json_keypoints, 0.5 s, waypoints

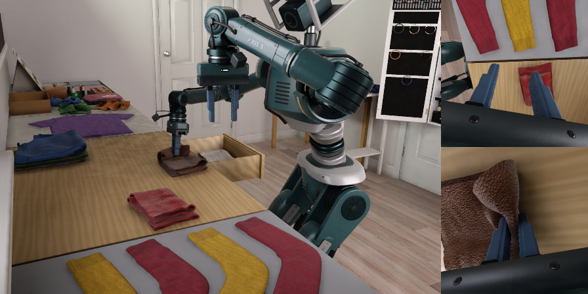R 437 -281 842, 9 17 -98, 28 -95 -14, 11. L 360 327 1125, -1 2 -100, 100 0 -1, 41. Base. Camera 519 1219 1337, -16 -94 -30, -99 17 1
{"right": {"points": [426.6, -301.2, 959.3, 432.5, -265.7, 843.8, 441.4, -295.6, 839.4]}, "left": {"points": [361.3, 324.6, 1245.1, 390.1, 327.3, 1124.7, 329.1, 327.0, 1125.6]}, "base": [0.0, 0.0, 0.000]}

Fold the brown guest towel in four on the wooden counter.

{"right": {"points": [425.8, -300.2, 956.1, 435.1, -274.7, 838.4, 442.4, -300.2, 836.5]}, "left": {"points": [361.2, 324.5, 1245.2, 390.0, 327.3, 1124.8, 329.0, 327.0, 1125.7]}, "base": [0.0, 0.1, 0.000]}
